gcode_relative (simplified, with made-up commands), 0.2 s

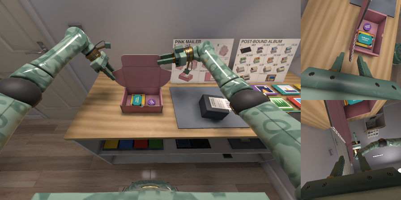R 638 -48 1107, 2 98 -20, -100 2 2, 40. L 633 207 1018, 3 -47 -88, -100 -6 0, 40. Base. Head 0 49. Camera 151 0 1353, 66 0 -75, 0 -100 0

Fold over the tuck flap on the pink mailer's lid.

T1 G91 G1 X-0.1 Y0.2 Z-0.7 A0.0 B0.0 C0.0 S0.0
T2 G91 G1 X-0.3 Y-0.1 Z-0.7 A0.0 B0.0 C-0.5 S0.0
